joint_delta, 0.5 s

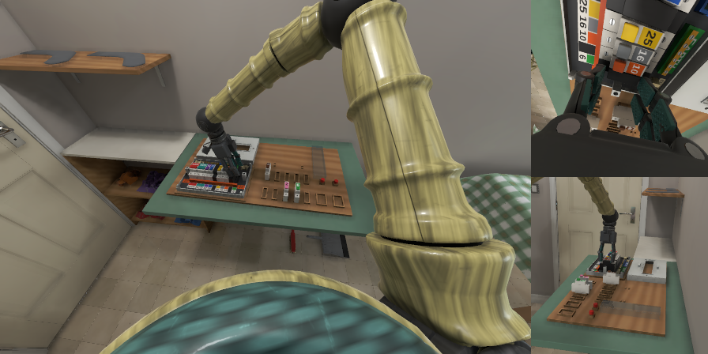R joints 126 6 40 97 -52 -66 -9, 710 -4 100, -9 -26 -96, 94 -35 1, 52. Torso joints 598. Base. Head -12 46. Camera 129 -17 627, 68 -14 -72, -21 -98 0

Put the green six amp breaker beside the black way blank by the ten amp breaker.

R522518495525503499495500 B500500500
